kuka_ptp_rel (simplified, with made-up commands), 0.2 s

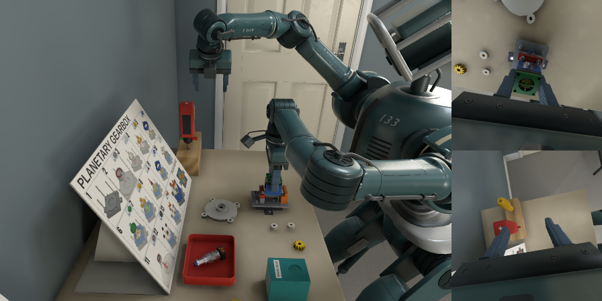R joints 132 8 -128 58 -64 111 -55, 526 -198 285, -5 -50 -87, -100 8 1, 70. L joints 97 16 -89 107 -82 91 -94, 362 -6 75, 0 0 -100, -10 -99 0, 41. Torso joints 313. Base. Camera 577 743 576, -9 -88 -47, -100 9 3

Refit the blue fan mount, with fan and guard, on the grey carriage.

R: PTP_REL {A1 0.00, A2 0.09, A3 -0.01, A4 0.26, A5 0.01, A6 -0.12, A7 0.17}
L: PTP_REL {A1 -0.48, A2 -0.06, A3 -2.23, A4 0.29, A5 -1.16, A6 -2.13, A7 0.11}
L: GRIP(38.4)
SET_torso({t1 1.0})
